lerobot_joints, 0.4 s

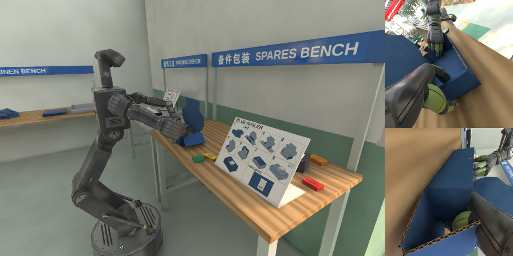R joints 61 53 -89 105 38 -19 -24, 523 -136 24, 70 0 -71, 5 100 4, 0, tips 14 39 123, 20 51 124, 5 52 124, -10 43 56, -22 42 51. L joints 74 41 -90 79 122 -54 -72, 505 118 51, 4 -13 -99, 3 99 -13, 40, tips 15 -20 124, 23 -74 125, 6 -74 125, -10 -40 65, -22 -39 59. Torso joints 454. Base. Camera -119 -1263 543, 47 83 -31, 86 -50 -3
{"right_j1.pos": 60.8, "right_j2.pos": 52.8, "right_j3.pos": -89.3, "right_j4.pos": 105.2, "right_j5.pos": 38.4, "right_j6.pos": -18.8, "right_j7.pos": -23.8, "right_grip.pos": 0, "right_thumb_x.pos": 13.5, "right_thumb_y.pos": 39.2, "right_thumb_z.pos": 123.0, "right_index_x.pos": 19.8, "right_index_y.pos": 51.0, "right_index_z.pos": 124.3, "right_middle_x.pos": 5.2, "right_middle_y.pos": 51.7, "right_middle_z.pos": 124.1, "right_ring_x.pos": -10.1, "right_ring_y.pos": 43.2, "right_ring_z.pos": 55.9, "right_little_x.pos": -22.1, "right_little_y.pos": 41.7, "right_little_z.pos": 50.9, "left_j1.pos": 74.3, "left_j2.pos": 41.1, "left_j3.pos": -89.5, "left_j4.pos": 79.2, "left_j5.pos": 121.8, "left_j6.pos": -53.9, "left_j7.pos": -71.6, "left_grip.pos": 41, "left_thumb_x.pos": 15.4, "left_thumb_y.pos": -19.5, "left_thumb_z.pos": 124.3, "left_index_x.pos": 23.4, "left_index_y.pos": -74.2, "left_index_z.pos": 125.4, "left_middle_x.pos": 6.4, "left_middle_y.pos": -74.3, "left_middle_z.pos": 125.4, "left_ring_x.pos": -9.8, "left_ring_y.pos": -39.9, "left_ring_z.pos": 65.4, "left_little_x.pos": -21.6, "left_little_y.pos": -39.2, "left_little_z.pos": 59.5, "t1.pos": 454.1, "forward.pos": 0.0, "left.pos": 0.0, "turn_left.pos": 0.0}

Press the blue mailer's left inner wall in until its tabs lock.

{"right_j1.pos": 60.4, "right_j2.pos": 52.6, "right_j3.pos": -89.6, "right_j4.pos": 104.1, "right_j5.pos": 38.3, "right_j6.pos": -17.8, "right_j7.pos": -24.1, "right_grip.pos": 0, "right_thumb_x.pos": 19.3, "right_thumb_y.pos": 67.3, "right_thumb_z.pos": 108.8, "right_index_x.pos": 19.6, "right_index_y.pos": 37.7, "right_index_z.pos": 118.2, "right_middle_x.pos": 4.9, "right_middle_y.pos": 37.7, "right_middle_z.pos": 116.3, "right_ring_x.pos": -10.6, "right_ring_y.pos": 42.5, "right_ring_z.pos": 56.4, "right_little_x.pos": -21.7, "right_little_y.pos": 41.8, "right_little_z.pos": 50.7, "left_j1.pos": 73.5, "left_j2.pos": 40.1, "left_j3.pos": -90.0, "left_j4.pos": 77.2, "left_j5.pos": 122.1, "left_j6.pos": -54.8, "left_j7.pos": -72.0, "left_grip.pos": 27, "left_thumb_x.pos": 15.5, "left_thumb_y.pos": -26.8, "left_thumb_z.pos": 124.3, "left_index_x.pos": 23.5, "left_index_y.pos": -65.2, "left_index_z.pos": 125.6, "left_middle_x.pos": 6.4, "left_middle_y.pos": -65.3, "left_middle_z.pos": 125.7, "left_ring_x.pos": -9.8, "left_ring_y.pos": -39.9, "left_ring_z.pos": 66.4, "left_little_x.pos": -21.3, "left_little_y.pos": -39.1, "left_little_z.pos": 59.5, "t1.pos": 453.6, "forward.pos": 0.0, "left.pos": 0.0, "turn_left.pos": 0.0}
